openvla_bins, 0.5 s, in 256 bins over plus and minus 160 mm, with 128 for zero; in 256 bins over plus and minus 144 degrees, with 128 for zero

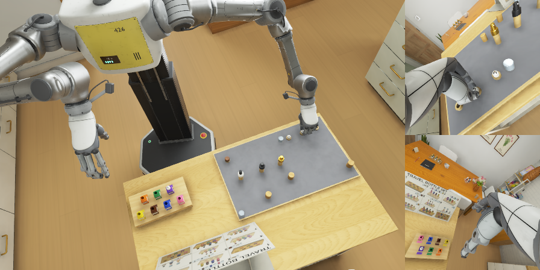R -278 56 833, 13 50 86, 5 86 -50, 104, tips 9 -10 133, 25 112 135, 7 113 135, -11 113 131. L 472 -21 1360, 13 50 86, -18 -84 52, 1, tips 16 -38 134, 17 -63 136, 7 -47 75, -11 -43 67. Base. Camera 1253, -13 -50 -86

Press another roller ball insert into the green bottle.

128 128 128 128 128 128 255 128 128 128 128 128 128 128 128 128 128 128 128 88 129 99 129 130 131 0 128 128 128 128 128 128 128 128 124 128 127 125 128 128 128
